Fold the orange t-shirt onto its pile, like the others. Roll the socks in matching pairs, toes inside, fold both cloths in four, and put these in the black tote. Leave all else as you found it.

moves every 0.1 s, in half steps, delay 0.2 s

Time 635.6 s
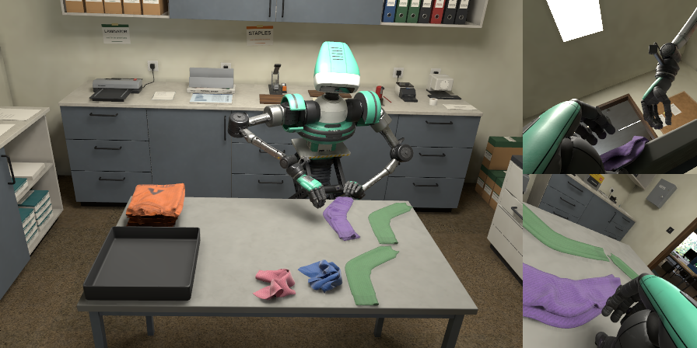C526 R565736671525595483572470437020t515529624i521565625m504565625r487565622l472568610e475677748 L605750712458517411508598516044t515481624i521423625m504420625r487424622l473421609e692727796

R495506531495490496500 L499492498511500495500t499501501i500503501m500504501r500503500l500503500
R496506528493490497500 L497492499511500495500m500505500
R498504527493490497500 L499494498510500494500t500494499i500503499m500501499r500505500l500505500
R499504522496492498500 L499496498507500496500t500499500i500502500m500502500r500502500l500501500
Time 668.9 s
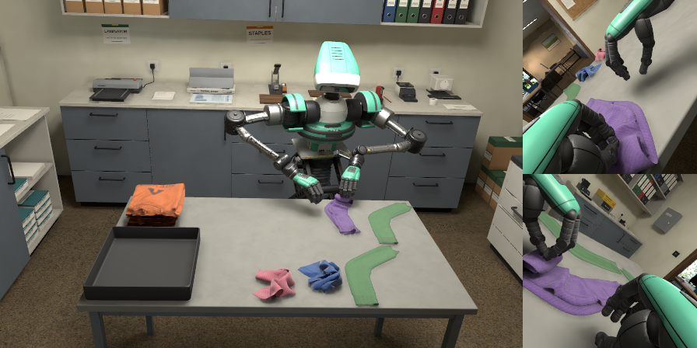C526 R564737681531593479578462449020t515529624i521565625m504565625r487565622l472568610e471677756 L600741699492598480541521589000t515454620i521443624m504445623r488443622l473441609e693696763

L498500497529500487500t500506502r500498500l500498500
L498500497529500487500i500501500
L498502497528500488500i500500499m500499500r500498500l500498500
L498502497526500489500m500499500
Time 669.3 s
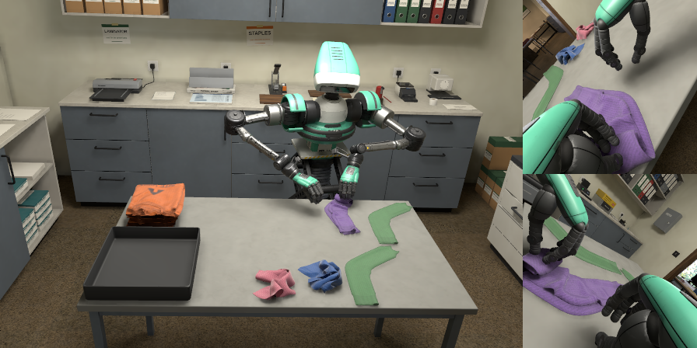C526 R564737681531593479577462449020t515529624i521565625m504565625r487565622l472568610e471677756 L600741699501600502542498591009t515465625i521441626m504441625r488441622l473439609e688691756

L498500497526500489500t500501500i500498500m500498500r500498500l500498500
L499500498524502490500
L499502498522502489500t500502500i500498500m500498500r500498500l500498500
L499502498520500490500
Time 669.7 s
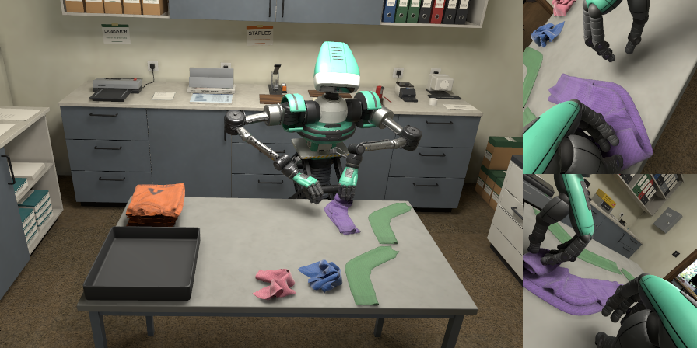C526 R564737681531593479577462449020t515529624i521565625m504565625r487565622l472568610e471677756 L600742700509597521541477588012t515466625i521440625m504440625r488439622l473437609e681688751

L499504498520500490500t500502500i500498500m500498500r500498500l500498500
L499506498520500490500
L499508498518500491500
L499504498511500495500e479492489
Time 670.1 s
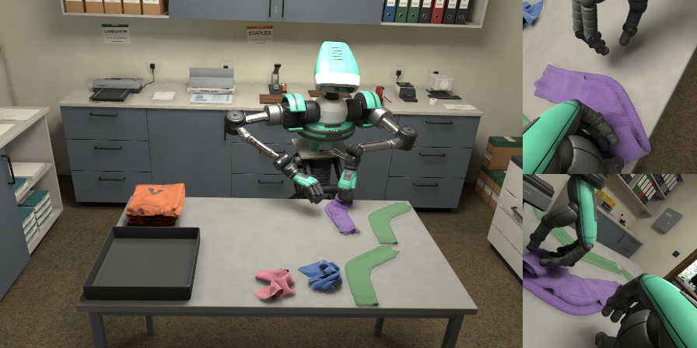C526 R564737681531593479577462449020t515529624i521565625m504565625r487565622l472568610e471677756 L600743700517592536539461583016t515468625i521438625m504438625r488437622l473435610e674687747

hold
hold
hold
L501504502t500501500
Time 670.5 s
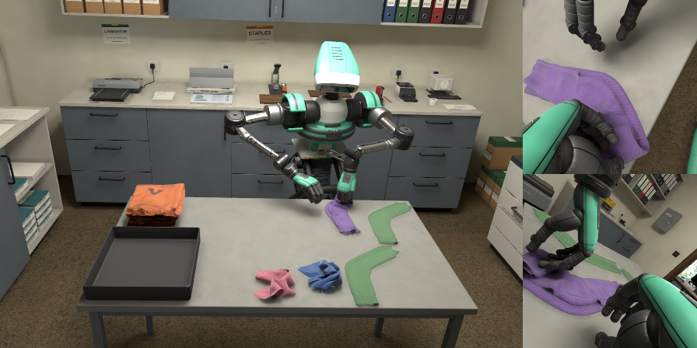C526 R564737681531593479577462449020t515529624i521565625m504565625r487565622l472568610e471677756 L600743700519590540538455581016t515469625i521437625m504437625r488437622l473435610e672686746

L501506502
L501506502i500499500
L501504502m500499500
hold
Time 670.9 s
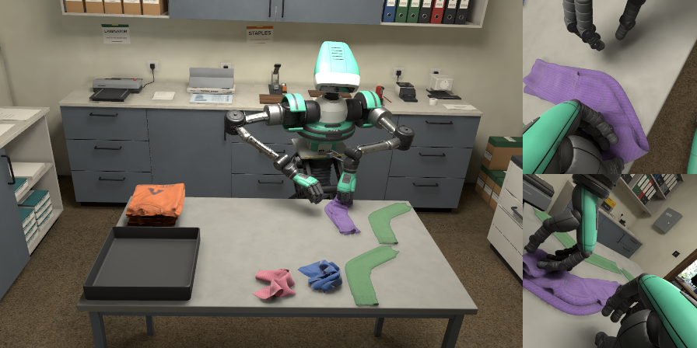C526 R564737681531593479577462449020t515529624i521565625m504565625r487565622l472568610e471677756 L600744700518590540538456581017t515469625i521438625m504438625r488437622l473435610e672687746

hold
Li501498501
L502502503r500499500
L504502510m500498501
L506502513497500499500
L506502513496500500500
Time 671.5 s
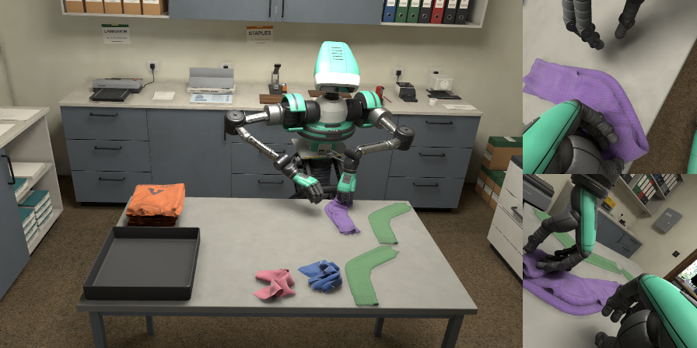C526 R564737681531593479577462449020t515529624i521565625m504565625r487565622l472568610e471677756 L600744701518590540538456581017t515469625i522437625m504437625r488436622l473435610e673687747

L506502513
L506504513498500501500i499498500m499499500
L507504512497500502500
L507502512
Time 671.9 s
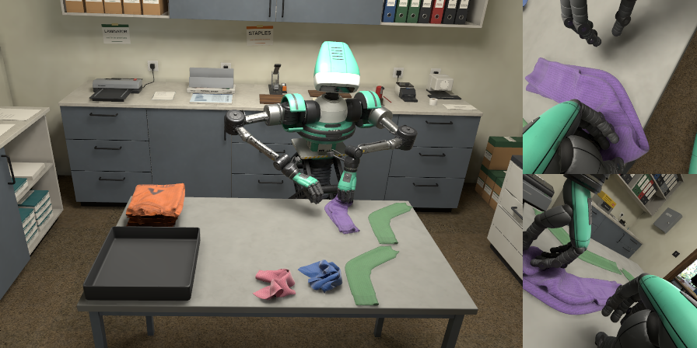C526 R564737681531593479577462449020t515529624i521565625m504565625r487565622l472568610e471677756 L601744703518591538538458582018t515469625i522437625m504437625r488436622l473435610e675687748

L505502511
L502504508500500500500i500498501
L502504503
hold
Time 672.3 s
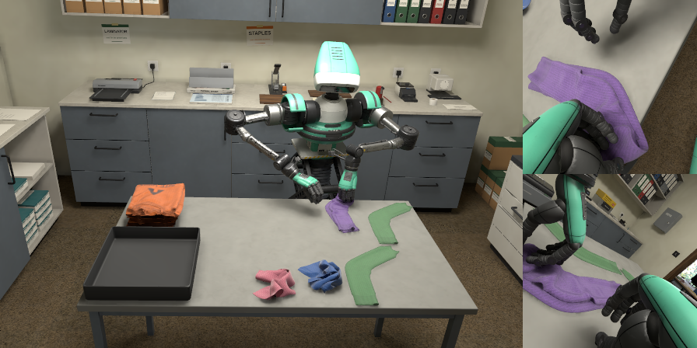C526 R564737681531593479577462449020t515529624i521565625m504565625r487565622l472568610e471677756 L602744705517592536539460583018t515469625i521437625m503437625r488436622l473435610e678687749

Lm501499501
Li501498501
L503502505t500501500i501497501m501498501l500499500
L506502513r500499500
L508502516502500499500t500501500i500496500m500497501r500498499l500498500
L509504518
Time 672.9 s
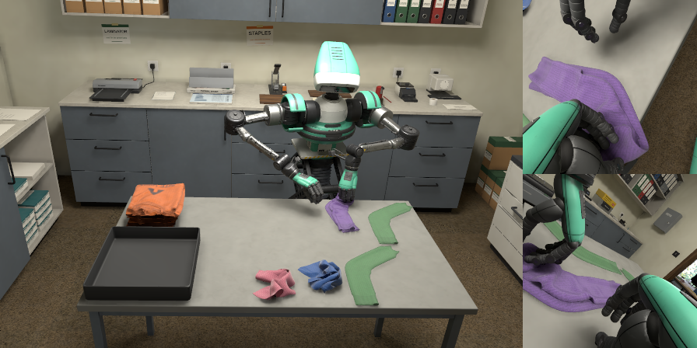C526 R564737681531593479577462449020t515529624i521565625m504565625r487565622l472568610e471677756 L602744705517592536539460583019t515470625i521436626m504436625r488436622l473434610e678687749

L510504520t500501500i500496500r500498500
L510502520503500498500m500498500r500499501
L508504516497500502500t500502500i500496500m500496500r500499501l500498500
L506504513484500508500i500496500
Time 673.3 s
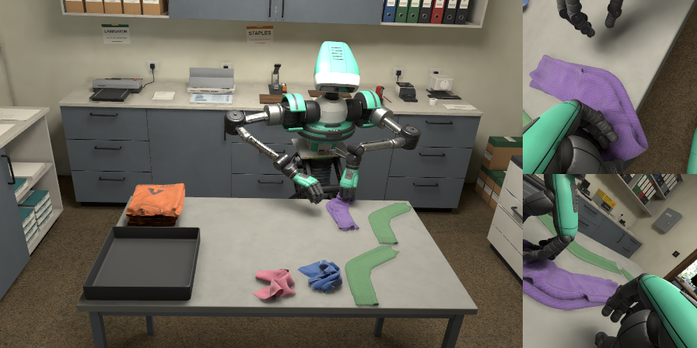C526 R564737681531593479577462449020t515529624i521565625m504565625r487565622l472568610e471677756 L604744709517591537539460583022t515471625i521434625m504435626r488434621l473433610e681688751

L507504512477500512500t500503499i500495500m499495500r500498500l500497500
L506506513477500512500t501502500i500495501r500497500
L505506511476500510500t501503500i500494501m499495501r500496500l500497500
L506506510477500509500m500496501r500496500e531506528
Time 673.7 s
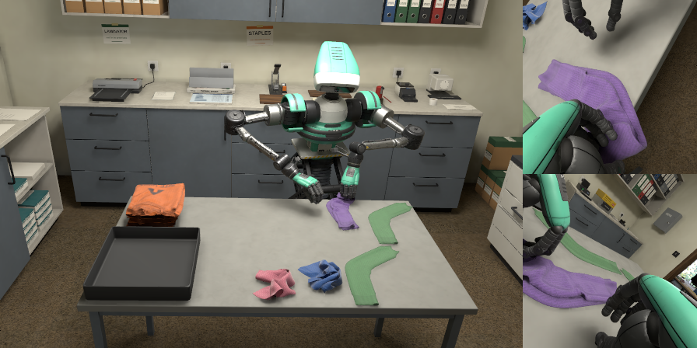C526 R564737681531593479577462449020t515529624i521565625m504565625r487565622l472568610e471677756 L605744711511596525541473587027t514473624i521431625m504431625r488432622l473430610e686689755

L505506509480500510500t500504500i500494500m500494501r500495500l500497500e528506527
L505506509480500510500e526510527
L505508509482500509500t500504500i499494500m500494500r500495499l500496500e523512526
L502508508484500508500r500498500
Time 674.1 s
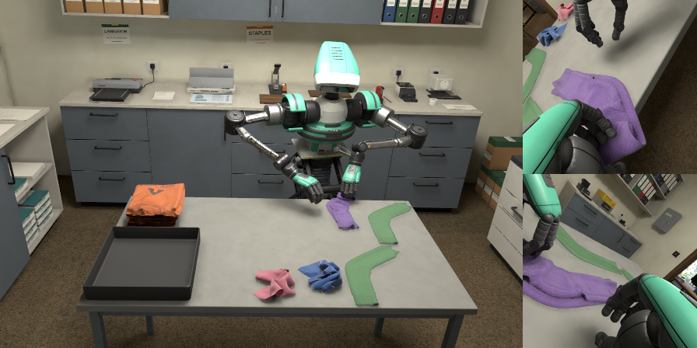C526 R564737681531593479577462449020t515529624i521565625m504565625r487565622l472568610e471677756 L606745712503600506542493590036t515477624i521426625m504427625r487426622l473427610e694691762

L504506507485498507500t500504500i500494500m500494500r500497500l500496500
L504506507487498506500i500496500r500499500
L503508505484500508500
L502510503480500510500r500501500
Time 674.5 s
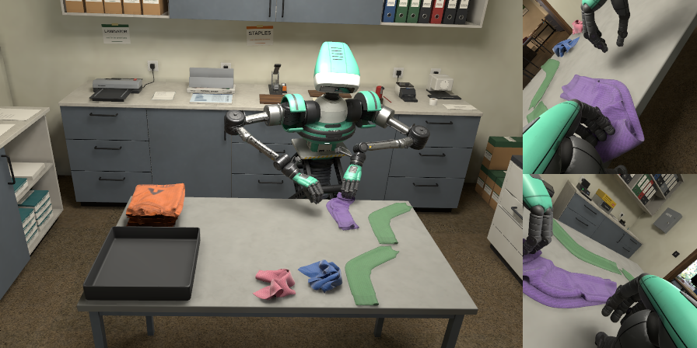C526 R564737681531593479577462449020t515529624i521565625m504565625r487565622l472568610e471677756 L606746713498600495542505591045t515481624i521421625m504422625r487423621l473422610e698693767

L503510505477500512500i500501500m500499501
L502510503477500512500m500500501
L502510503477500512500t500496499r500503500l500502500
L502510503474500511500t500501500i500502500m500502500r500501500l500500499
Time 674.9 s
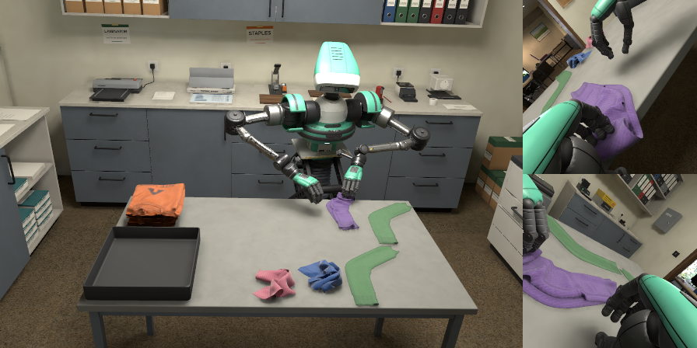C526 R564737681531593479577462449020t515529624i521565625m504565625r487565622l472568610e471677756 L606747714491598481541521589046t515482624i521421625m504421625r487423621l473422610e701697772

L502512503474500511500i500502500r500499500l500499500
L501512502477500512500i501503500r500498500l500498500
L501510502477500512500t500502500i501501500m500499500r500497500l500498500
L501512502477500512500e502524534
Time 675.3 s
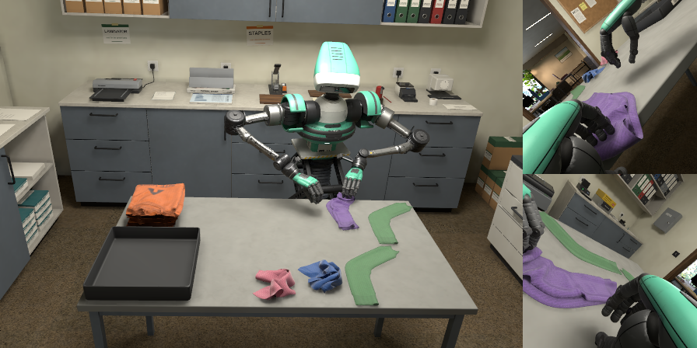C526 R564737681531593479577462449020t515529624i521565625m504565625r487565622l472568610e471677756 L606749714483592463539540583044t515482624i521422625m504423625r487424621l472422609e703703780

L501510502480500510500t500498500i500501500m500501500r500504500l500503500
L499508498484500508500t501493499i500503500m500502500r500506500l500506500
L500506496484498508500t500497500i500504500m500504500r500504500l500503500
L500506496484498508500t500492499i500505500m500502500r500504500l500503500
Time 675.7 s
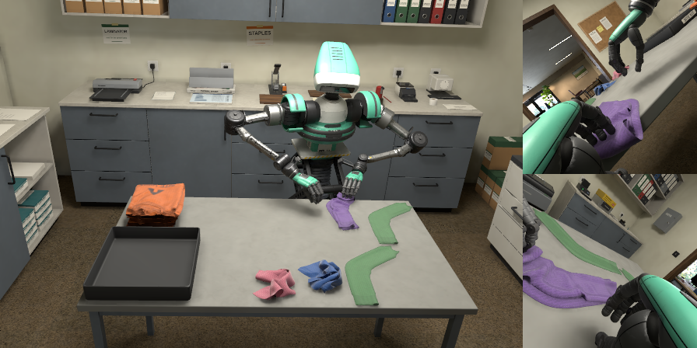C526 R564737681531593479577462449020t515529624i521565625m504565625r487565622l472568610e471677756 L606750713476583450535555575044t515482624i521423625m504423625r487424621l472422609e704708788

L500506496484500508500t500500501i500502500r500502500l500501500
L498504497482500509500t500498500i500502500r500504500l500503500
L500506496480500510500t501491498i499506499m500504499r500504500l500504500
L500506496479500508500t500499500i500504500m500504500r500502500l500502500
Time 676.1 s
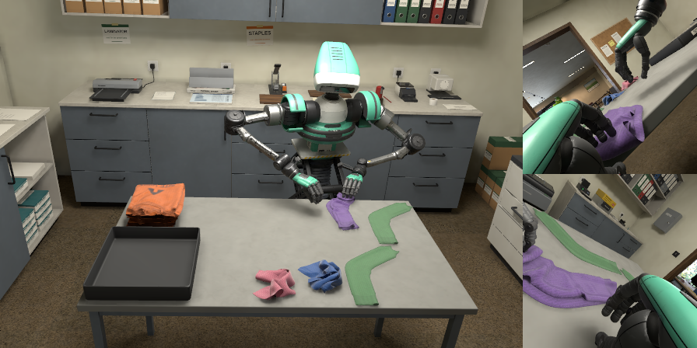C526 R564737681531593479577462449020t515529624i521565625m504565625r487565622l472568610e471677756 L606751712471574439531568567036t515477624i521426625m504426625r487428622l472426609e703713793

L500506496477500509500t500500501i500504501m500504501r500502500l500502500
L500506496477498512500i500503500m500503501
L498506497480500510500t500496500m500501500r500504500l500503500
Lt500499500m500502500r500501500l501500500
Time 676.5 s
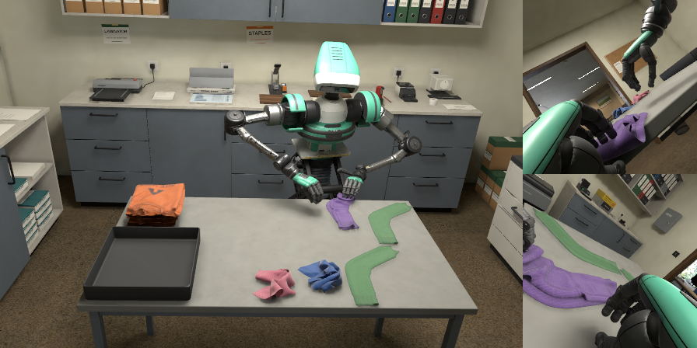C526 R564737681531593479577462449020t515529624i521565625m504565625r487565622l472568610e471677756 L605751711467562429527578556030t515475624i521430626m504429625r487430622l472429609e701717796

Lm500502500l500499500
Lt500502500m500503500
hold
Lt500499500i500499500m500501500r500503500l500503500
L500500500502500499500t500494499i500502500m500501500r500505500l500505500
L500496500506500499500t500498500i500501500m500503500r500502500l500502500
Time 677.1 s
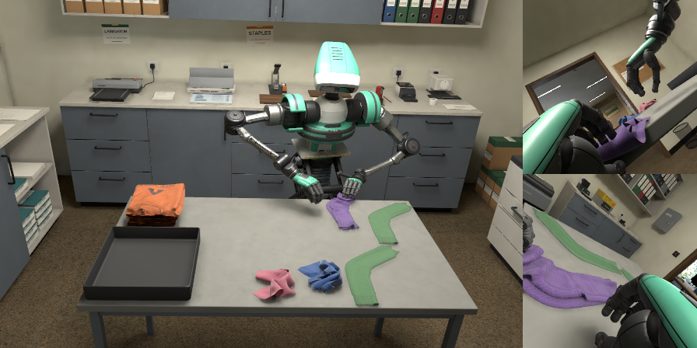C526 R564737681531593479577462449020t515529624i521565625m504565625r487565622l472568610e471677756 L605751711465556425524583551027t515474624i521431625m504432625r487431622l472429609e700719797

L499494498508500498500t500498500i500504500m500504500r500502500l500502500
L499494498508500498500t500498500i500504500m500506499r500504500l500503500
L500494500507500496500i500504500
L500494500505500497500i500505500
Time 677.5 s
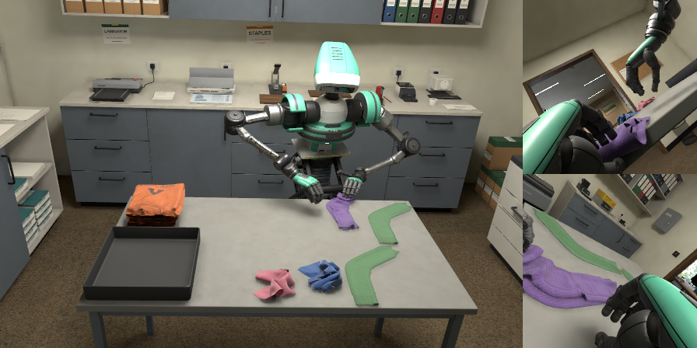C526 R564737681531593479577462449020t515529624i521565625m504565625r487565622l472568610e471677756 L605750711466559427525581553023t515471624i521432625m504433626r487434622l472433609e700719797

Lt501490498i500505499m500503499r500504499l500503500
Lt502480493i499510497m500506498l500503500
Lt502478492i499511496m500507498r500504500l500503500
Lt501486495i500509497l500503500
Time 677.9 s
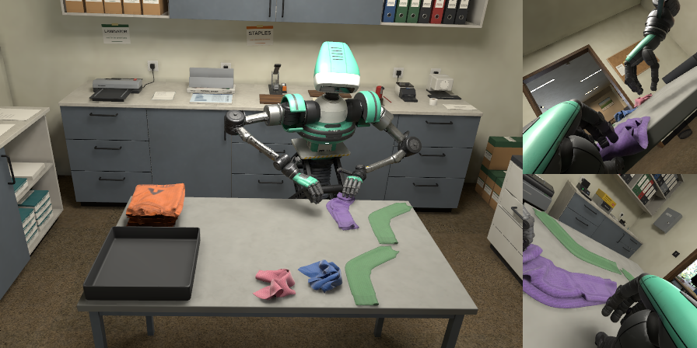C526 R564737681531593479577462449020t515529624i521565625m504565625r487565622l472568610e471677756 L605749711467562429526578556013t516465623i521437625m504437625r487439622l472437609e701718797

Lt500492498i500507498m501504499r500503500
Lt501486495i500511497m501506498
Lr500503499l500501500
Lt502480491i499515495m500509497
Lt502478489i499517494l500501500
Lm500509496r501503500
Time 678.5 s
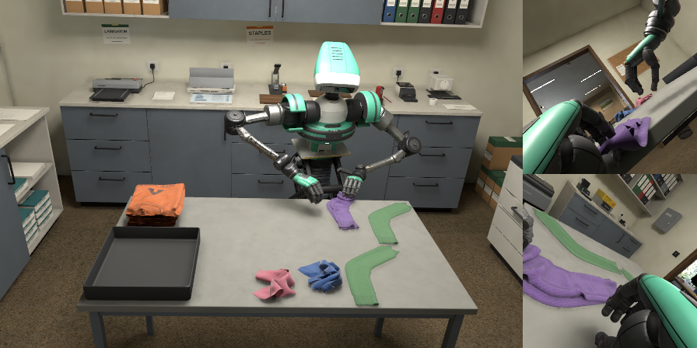C526 R564737681531593479577462449020t515529624i521565625m504565625r487565622l472568610e471677756 L605749711467562429526579556006t516459622i521437625m504439625r487441622l472441609e701718797

Li499518494m501509496l500501500
Lm501510496
Lt502478489r500503499l500501500
hold
Ll501501500
Li500519493
L502500499504500500500
L499494498511500495500
L497486495518500491500m500510496
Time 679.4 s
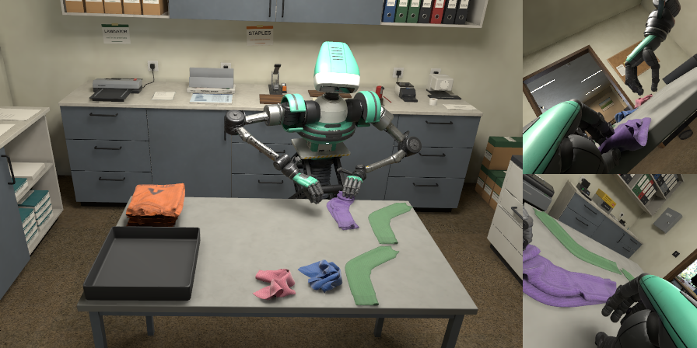C526 R564737681531593479577462449020t515529624i521565625m504565625r487565622l472568610e471677756 L605749711467562429526579556005t516458622i522437626m504440625r487443622l473443609e701718797

L495478491524500490500
L493474493528500488500t502477489r500502500
L493474493528500488500l500501500
L493478493528500488500m501510496
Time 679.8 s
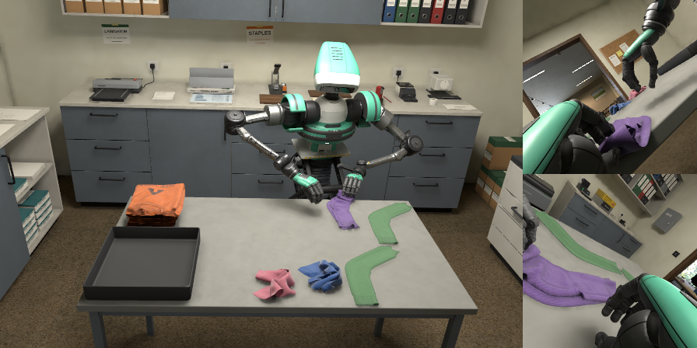C526 R564737681531593479577462449020t515529624i521565625m504565625r487565622l472568610e471677756 L605746710470571437530570565004t517458622i522438626m504440625r487444622l473443609e702714793

L492482491529500487500e498456443
L492484491529500487500
L492484491529502487500
L491486489529502487500r500501500
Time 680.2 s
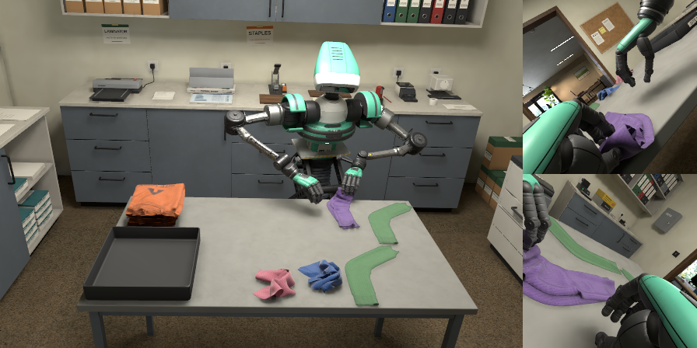C526 R564737681531593479577462449020t515529624i521565625m504565625r487565622l472568610e471677756 L603742708479587455536550579004t517459622i522438626m504441626r487445622l473444609e702704779

L491486489529500487500
L491488489529500487500
L491488489528500488500
L491490489528500488500t502475488
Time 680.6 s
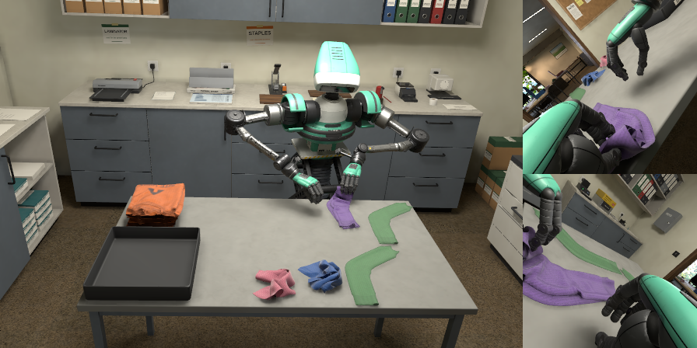C526 R564737681531593479577462449020t515529624i521565625m504565625r487565622l472568610e471677756 L602740707487595472540531586004t517459622i522439625m504441625r487446622l473444609e699698771

L492492486529500487500i498518494
L492494486529500487500m501510496
L491498489528500488500r500501499l500501500
L491500489528500488500i498518493
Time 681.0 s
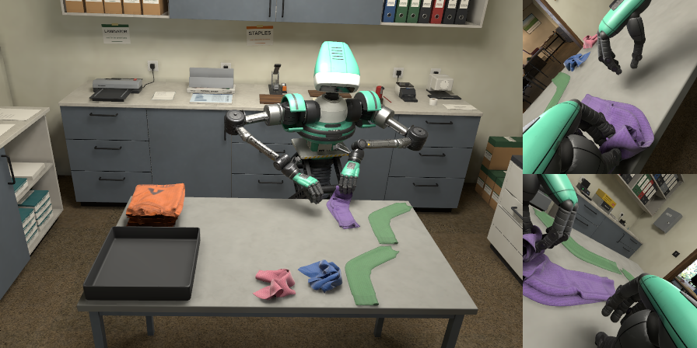C526 R564737681531593479578462449020t515529624i521565625m504565625r487565622l472568610e471677756 L600738704498600495542505590004t517459623i522439626m504441625r487446622l473444609e691691759

L492500486528500488500m500510496r500502500
L492500486527500486500t502473487l500501500
L490504487527500486500e454482467
L490506487528500488500
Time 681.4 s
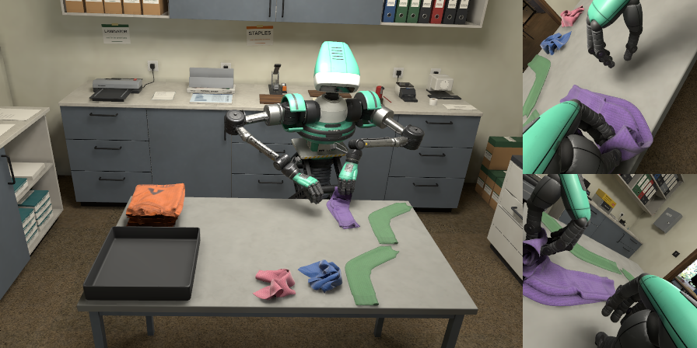C526 R564737681531593479578462449020t515529624i521565625m504565625r487565622l472568610e471677756 L599738703507598516542482589003t516460623i521440626m504443625r487447622l473445609e682688752

L493506488528500488500i500518493
L493506488528500488500
L493508488527500486500
L494514490527500486500i498518493m501510496
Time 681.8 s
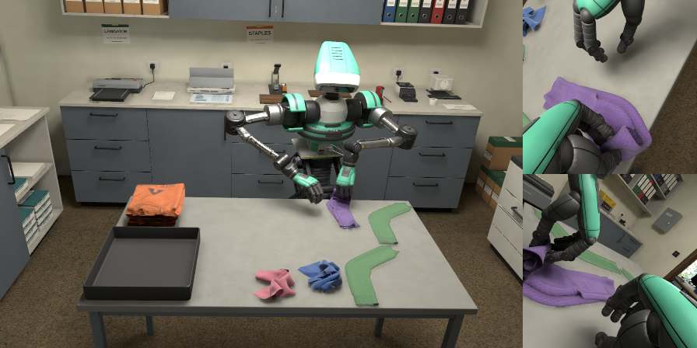C526 R564737681531593479577462449020t515529624i521565625m504565625r487565622l472568610e471677756 L598739701515593534539463584003t516459623i521440626m504443626r487448622l473446609e674686747

L494518490528500488500
L495520491524500490500l500501500
L497516495518500491500i499518493
L498510497510500494500
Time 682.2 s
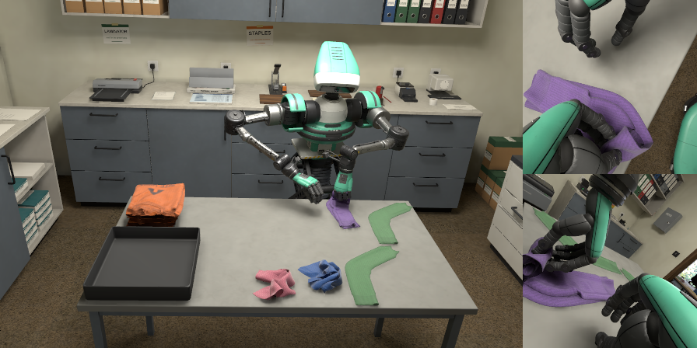C526 R564737681531593479577462449020t515529624i521565625m504565625r487565622l472568610e471677756 L596741699524582552535442574003t517460623i521440626m504443626r487448622l473446609e662686743

L500504500
hold
hold
L500500500
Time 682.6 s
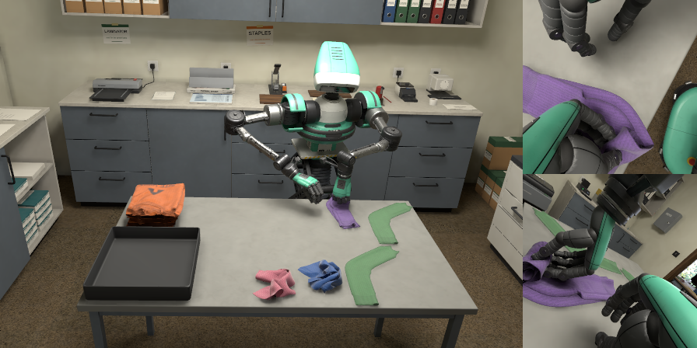C526 R564737681531593479577462449020t515529624i521565625m504565625r487565622l472568610e471677756 L596743699528575560532434568003t517460623i521441626m505443626r487448622l473447609e655686742

hold
hold
L499500498495500503500t502476489i499516494m500508496r500499500l500499500
L498498497487500506500t500487496i499510497m500505498r500497500l500497500
L498498497482500509500t499504500i500499499m500496499r500490500l500493500
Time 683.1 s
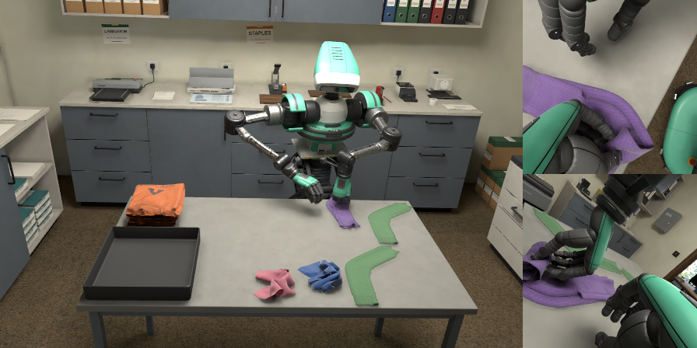C526 R564737681531593479577462449020t515529624i521565625m504565625r487565622l472568610e471677756 L596743699528576559532435569003t517460623i521441626m505443626r487448622l473447609e655686742

L497498495482500509500t498508501i500497500m500495500
L499498494482500509500t498508500m500495499r500493500l499492500
L498496497480500510500t499509500i500496500m500495500r500495500l500495500
L498496497480500510500t499508500i500496500m500495500r500495500l500493500
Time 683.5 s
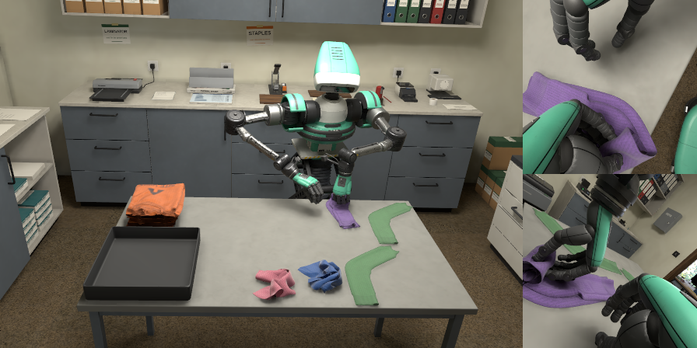C526 R564737681531593479577462449020t515529624i521565625m504565625r487565622l472568610e471677756 L595744697522585547536448577014t515467624i521438626m504439625r487439622l472439609e662687743

L498498497482500509500t500504500i500496500l500494500e529496508
L500498496484500508500t500503500i500495500m500496500r500495500l500493500
L500498496485500507500l500496500
L497498495485500507500t500504500i500495500m500495500r500495500l500495500
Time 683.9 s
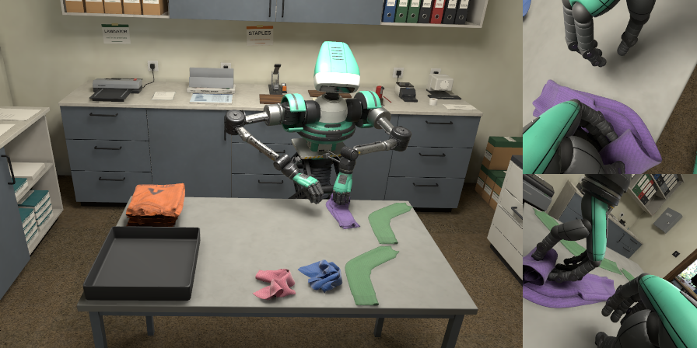C526 R564737681531593479577462449020t515529624i521565625m504565625r487565622l472568610e471677756 L595743696517592536539460583025t515474624i521434625m504434625r487434622l472432609e667687744

L497498495487500506500t500506500i500494500m500494500r500494500l500494500
L498498497491500505500
hold
hold
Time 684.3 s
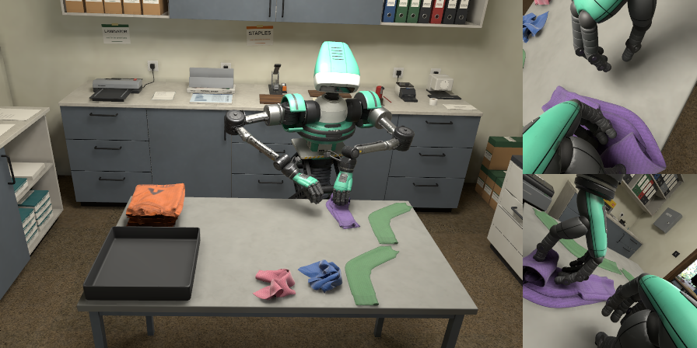C526 R564737681531593479577462449020t515529624i521565625m504565625r487565622l472568610e471677756 L594743694512596526541471586038t514480624i521427625m504427625r487426622l472424609e671687746

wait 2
L501500502497500499500t501499500i500501500
L501496502490500504500
L502494503482500509500r500502500l500502500
L503492505476498510500m500501500r500501500l500501500
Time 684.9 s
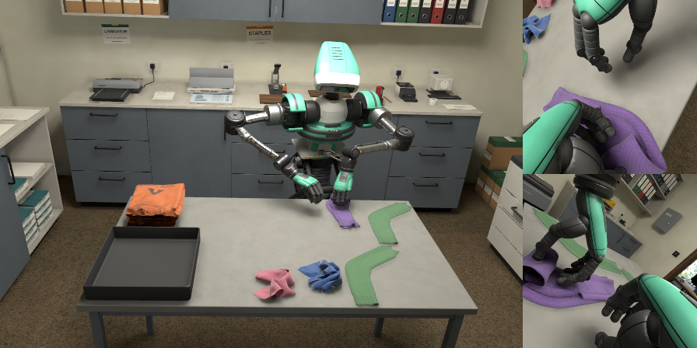C526 R564737681531593479577462449020t515529624i521565625m504565625r487565622l472568610e471677756 L594743694512596525541473587039t515480624i521426625m504426625r487426622l472424609e673688747

L504492507474498511500
L501492506473500514500
L501494506473500514500
L503494505474500511500
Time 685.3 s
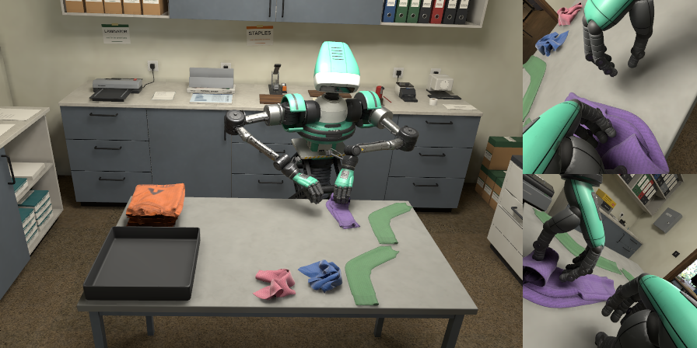C526 R564737681531593479577462449020t515529624i521565625m504565625r487565622l472568610e471677756 L594742695504600507542492591038t515480624i521427625m504427625r487427622l472425609e681690751

L503494505474500511500i500499500m500499500r500499500l500499500
L503494505474500511500
L501494506477500512500t500501500r500498500l500498500
L501494506477500512500i500499500m500499500e522516524
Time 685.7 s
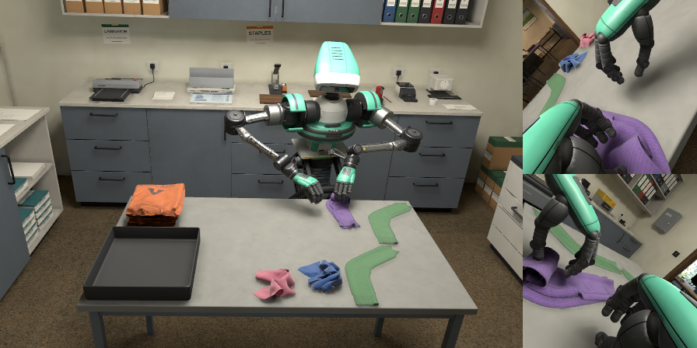C526 R564737681531593479577462449020t515529624i521565625m504565625r487565622l472568610e471677756 L594740695495599490542511590038t515480624i521427625m504427625r487426622l472425609e686693755

L502494503476500510500t500502500i500498500m500498500r500498500l500498500
L503496505476500510500
L501496506478500511500t500500501i500501500m500501500r500502500l500502500
L503496505484500508500t500494500i500503500r500507500l500507500
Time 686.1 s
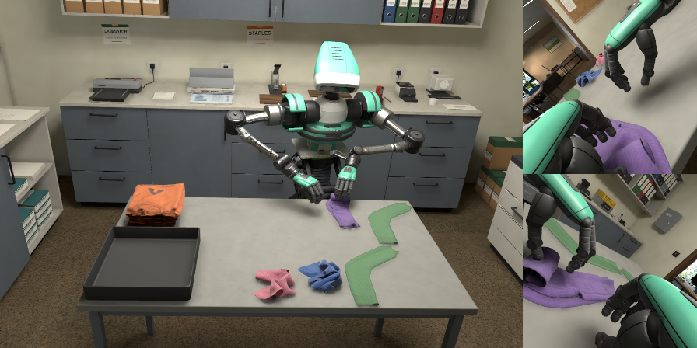C526 R564737681531593479577462449020t515529624i521565625m504565625r487565622l472568610e471677756 L594739695486594470540533586042t515481624i521425625m504425625r487424622l472422609e691698762

L503498505487500506500t500498500i500502500m500502500r500503500l500502500
L504502507489500505500t500496500i500502500r500504500l500504500
L504502507488500507500t501489498i500506499m500504499r500503500l500503500
L504502507488500507500t500496500i500505500m500505500
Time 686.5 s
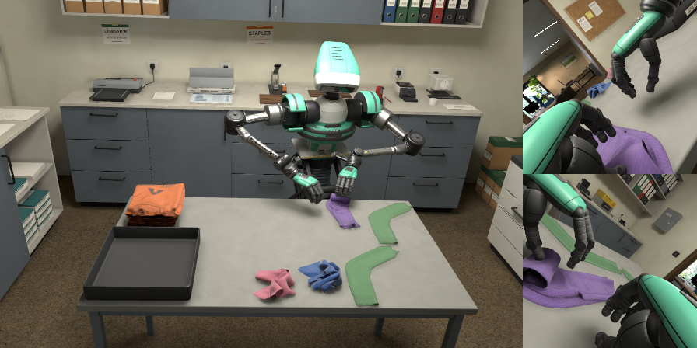C526 R564737681531593479577462449020t515529624i521565625m504565625r487565622l472568610e471677756 L595738696481589459538545581037t515479624i521427625m504426625r487428622l472426609e693702767

L504502510485500507500t500497500i500504500m500505500r500504500l500503500
L504500510484500508500i500503501m500504501
L505502509484500508500t500496500i500502500m500501500r500504500l500504500
L504502510479500508500t501486496i500507498m500503499r500504500l500504500
